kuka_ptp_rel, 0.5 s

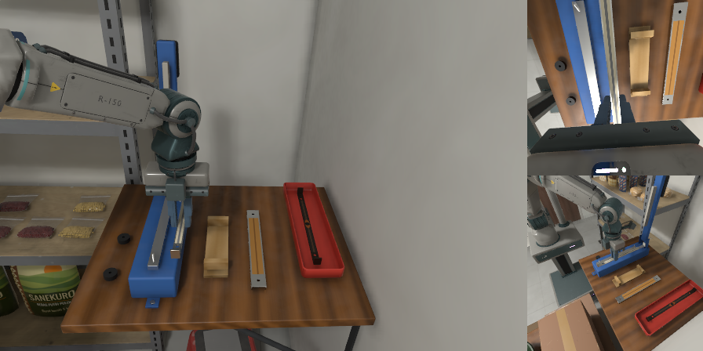R joints -8 36 30 85 -19 64 -47, 559 265 115, 0 0 -100, 100 -2 0, 15. Torso joints 469. Base. Camera 636 -307 575, 12 84 -53, 99 -10 7

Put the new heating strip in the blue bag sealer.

PTP_REL {A1 -0.03, A2 -4.09, A3 0.66, A4 8.70, A5 0.87, A6 -4.73, A7 2.59}
GRIP(8.8)
